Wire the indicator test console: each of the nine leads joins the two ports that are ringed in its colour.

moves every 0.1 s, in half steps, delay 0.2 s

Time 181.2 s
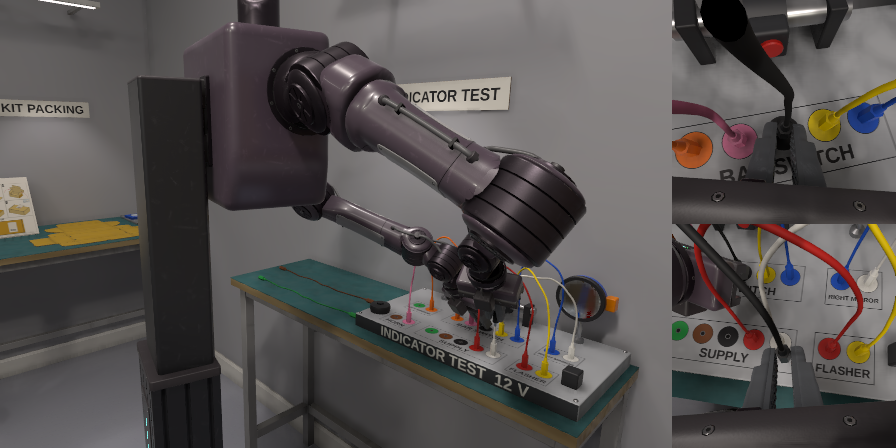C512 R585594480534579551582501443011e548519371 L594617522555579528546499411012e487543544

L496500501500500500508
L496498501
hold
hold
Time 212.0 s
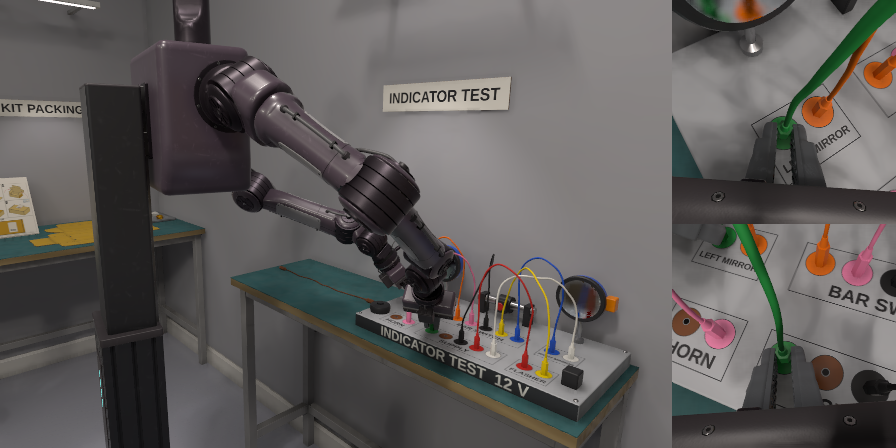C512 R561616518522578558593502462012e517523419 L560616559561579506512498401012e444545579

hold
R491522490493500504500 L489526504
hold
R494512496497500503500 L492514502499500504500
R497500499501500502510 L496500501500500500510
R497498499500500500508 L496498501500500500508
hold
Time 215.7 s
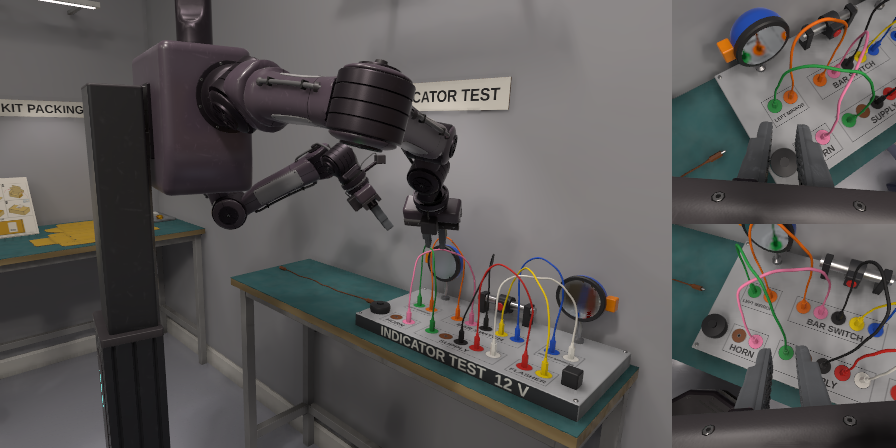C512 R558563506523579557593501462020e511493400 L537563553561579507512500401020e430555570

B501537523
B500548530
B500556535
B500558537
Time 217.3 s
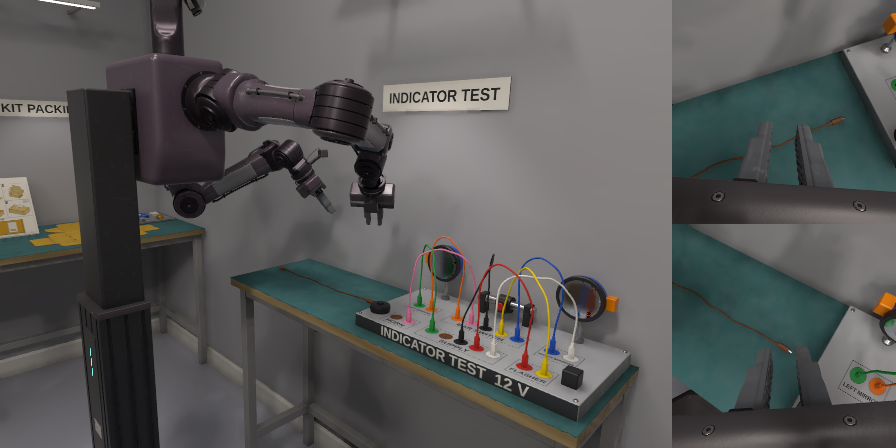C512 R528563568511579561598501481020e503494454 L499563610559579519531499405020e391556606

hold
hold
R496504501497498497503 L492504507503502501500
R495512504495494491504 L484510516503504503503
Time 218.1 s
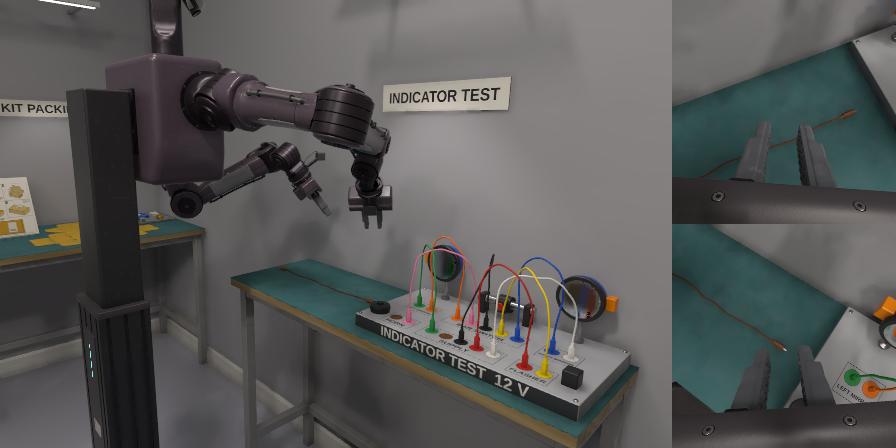C512 R528568569515581557599490489026e504497457 L495568614557580520525506403025e387556609

R501554504478474463500 L452552560521522512500
R500558506474472460500 L448556567524526515500
R500558506474472458500 L445560570527528519500
R500554506474470458503 L447560570530528520500
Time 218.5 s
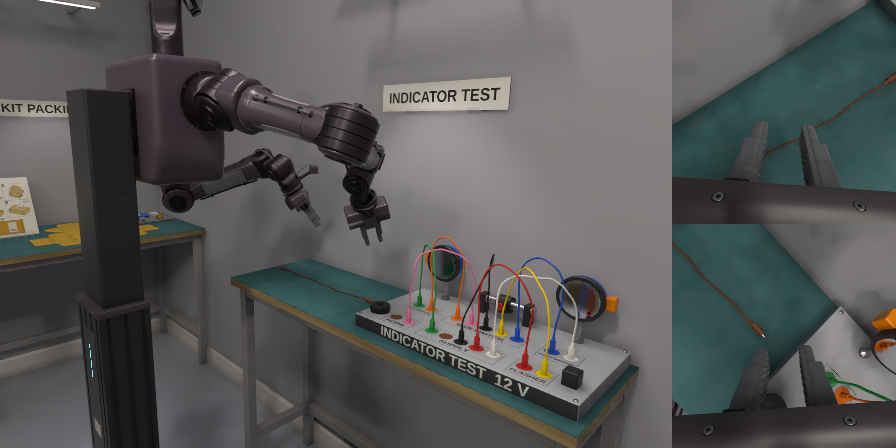C512 R529581570527584546593464511026e507505463 L486579627552582524507523403028e375552622

R498552507472470459500 L450556567532528521500
R499546509470472459500 L453552561533528525500
R499544509468472460500 L455548556533526529500
R499542511466474460500 L460544551532526534500
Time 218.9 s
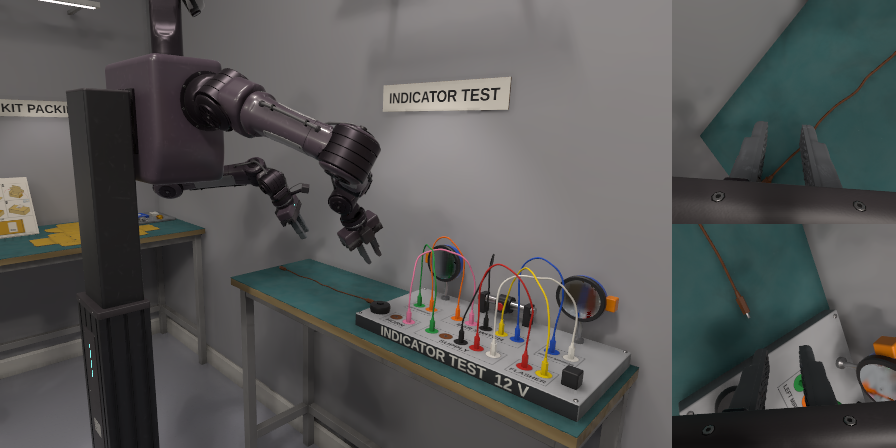C512 R529592572544582537572444540028e508514470 L475592642543584533481544412028e366542635

R499538515461476464500e511532561 L463540543531524538500
R497536518459478469500 L468536538529520543500
R500534519455482472500 L472532530527518546500
R500536519452484474500 L473530526526516548500
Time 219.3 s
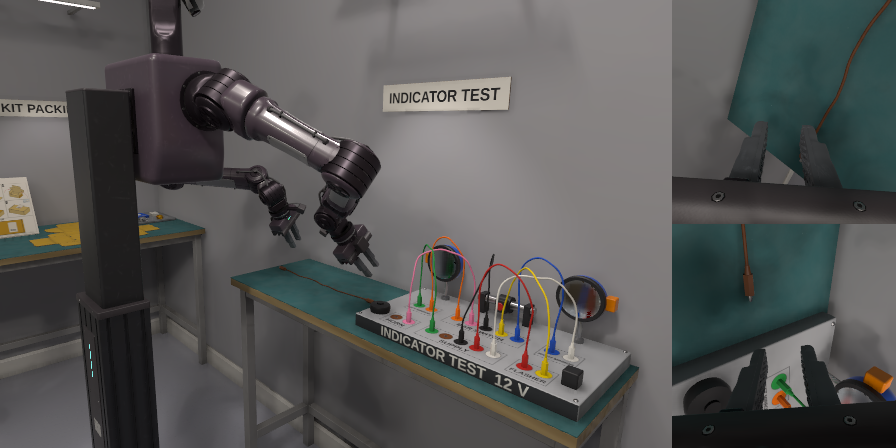C512 R529601575560577523546443568029e509521483 L467602652526585546452553430028e369539639

R498534520451484478500 L474528523523514551500
R498532520450486482500 L475526521519514553500
R498530520451490486500 L475526519517514553500
R497528518454492487500 L475526519517514553500
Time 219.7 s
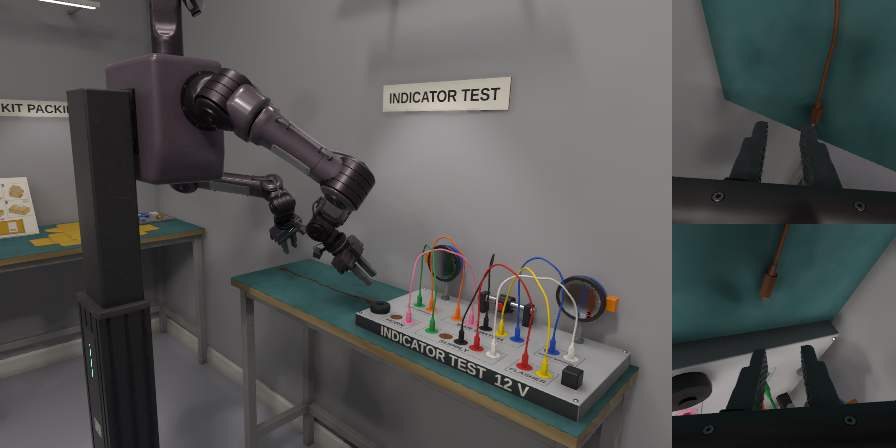C512 R530609579571570504528467590029e506531501 L462608658500581559426540446028e382542634

R496522514462494491500 L478522517515512548500
R497516511470496493500 L480518515513510542500
R500510506480496496500 L483514512509508535500
R499506504487498498500 L486512509507506527500
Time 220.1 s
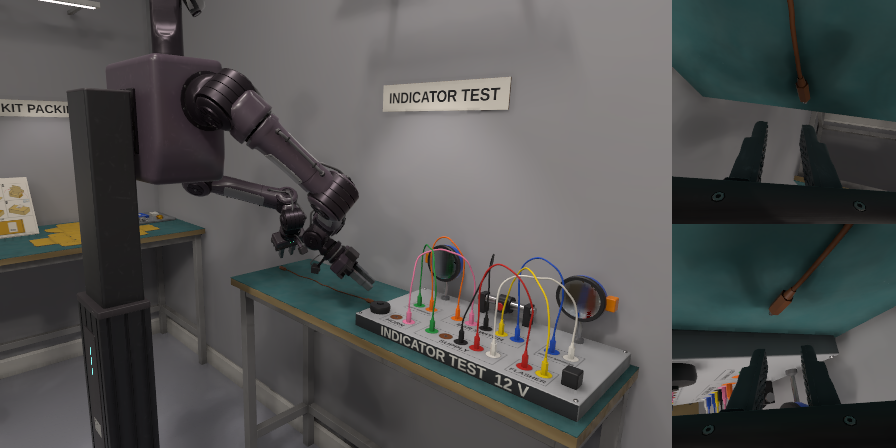C512 R530615583576564487522494597029e499538516 L457614662478569569411514457028e394542629

R499502503493500498500 L489508506506504519500
L493504504504504513500
hold
hold
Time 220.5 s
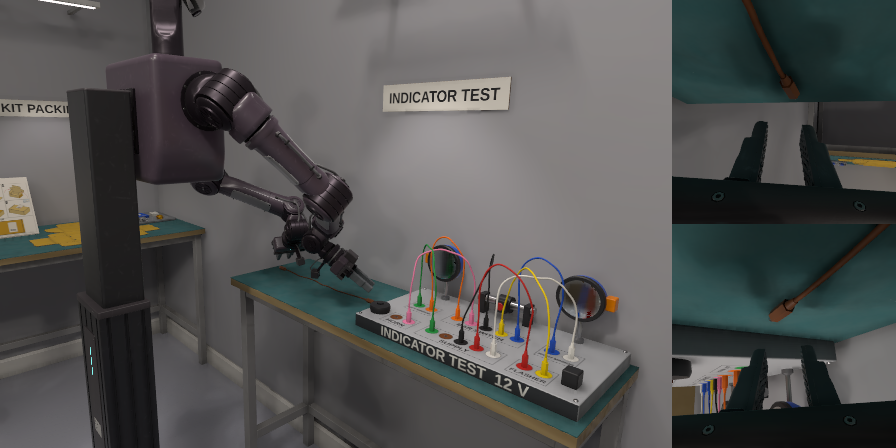C512 R530616584577561483521500598029e497539519 L455616664470562573408501461028e401540626

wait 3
L497498497
hold
L497498497
hold
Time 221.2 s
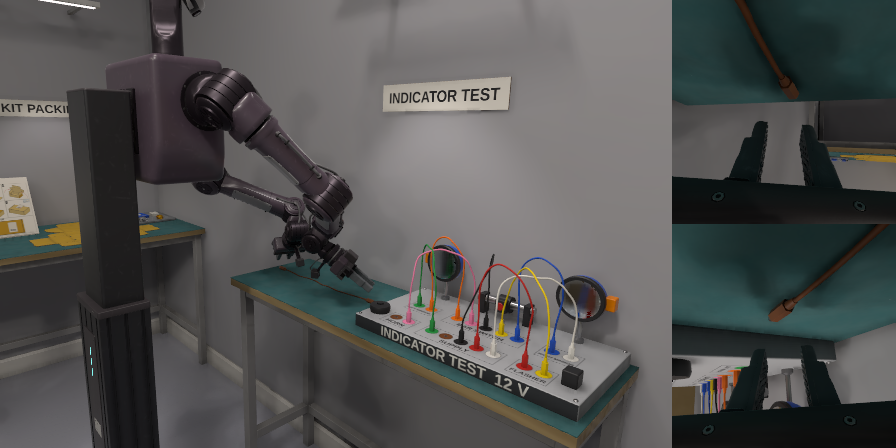C512 R530616584577562484521500598029e497539519 L455616664470562573408500461028e401540626

hold
L497506499
L497516499
L496526499
L496532499500498500500
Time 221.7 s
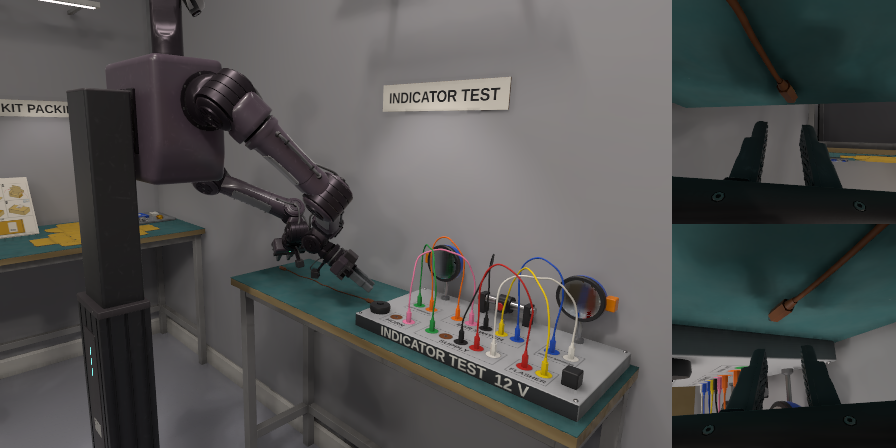C512 R530616584577562484521500598029e497539519 L455618664470562573408500461028e401540626

L497532499
L499528498
L499518498
L497508499
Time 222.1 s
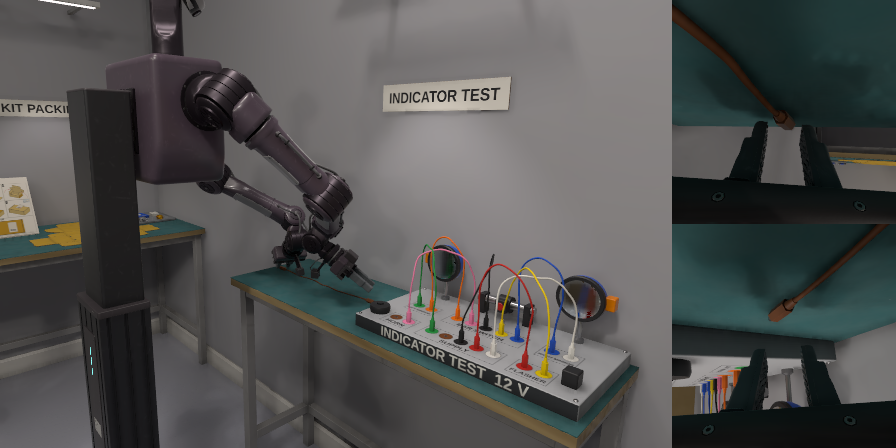C512 R530616584577562484521500598029e497539519 L455626664469561572408500460028e405539624

hold
hold
hold
L497506499497500499472
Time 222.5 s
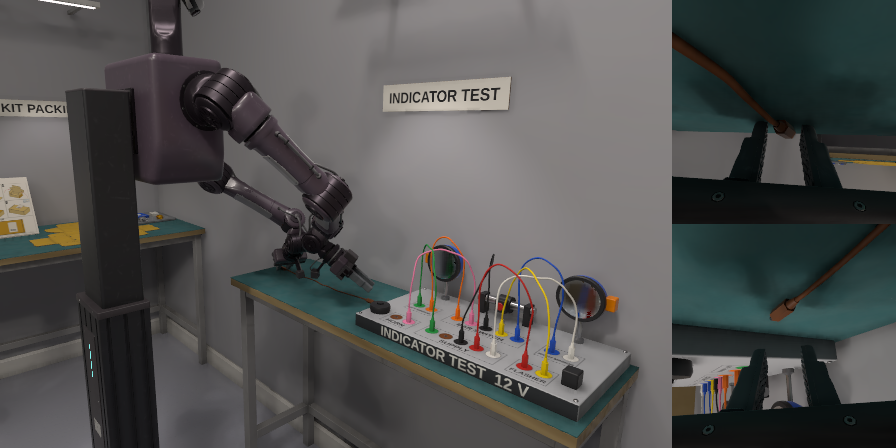C512 R530616584577562484521500598029e497539519 L455626664469561573408500460028e406539623

hold
hold
R500500500 L496506499
hold
hold
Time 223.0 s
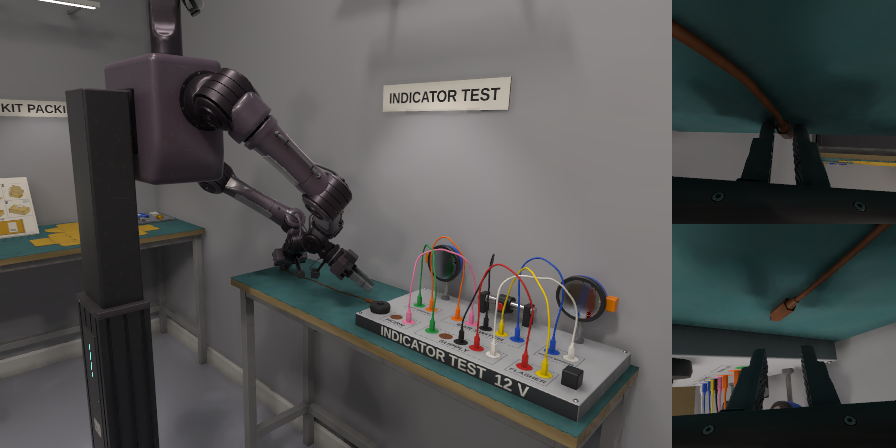C512 R530616584577562484521500598029e497539519 L455626664468561573408500460012e406539623

hold
L495498497493502498500
R498500501500504500500 L497488497488504495500
R497502499500512500500 L500478494480508492500
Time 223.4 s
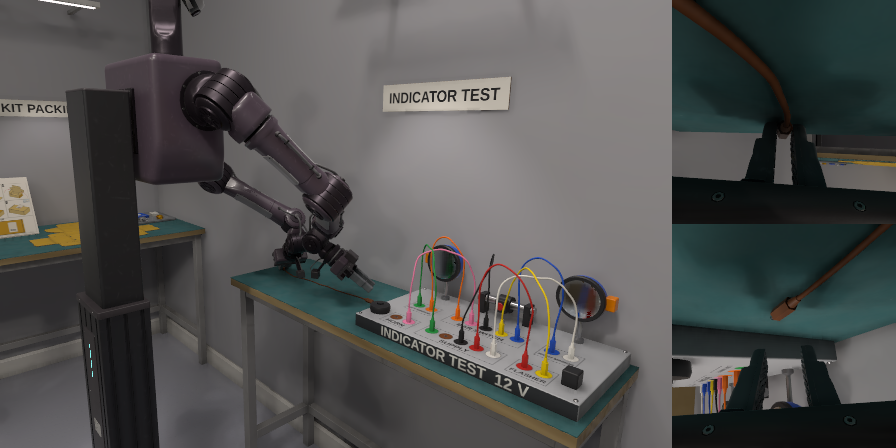C512 R530616584577562484521500598029e497539519 L455626664469563572408500461012e405539624

R496506499500520500500 L503476491472510490500
R497508497500524500500 L503478491467512490500
R495510497500526500500 L506482492469512489500
R497508499500522500500 L504490492477508493500
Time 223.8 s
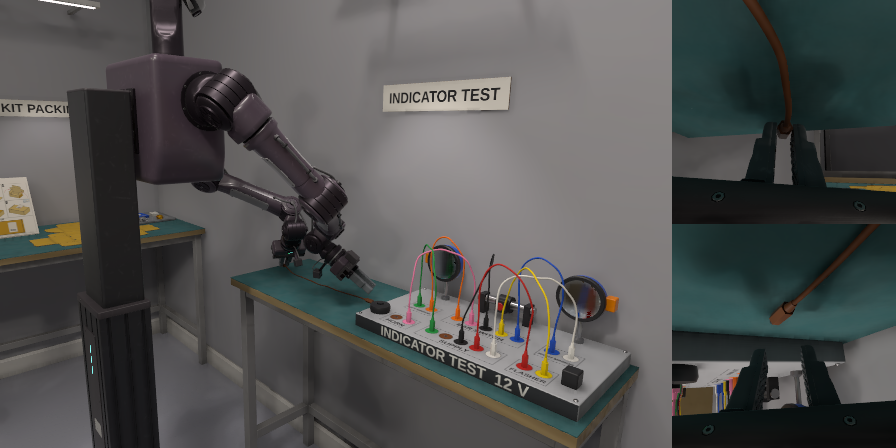C512 R530618584574562473534500594029e493541523 L456622662479577560405500468012e396539631

R497506499500514500500 L503496495486504496500
Le504490507
R499498496500502500500 L499496498
L499496498500500500500
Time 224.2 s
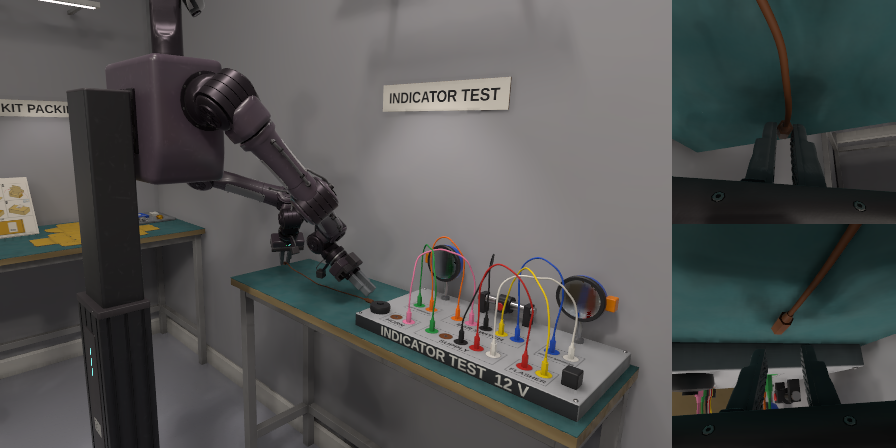C512 R530620584570562465545500589029e489542528 L457621662485585551404500472012e393537634

hold
L497498499
R497500499
R498508501
R496516501
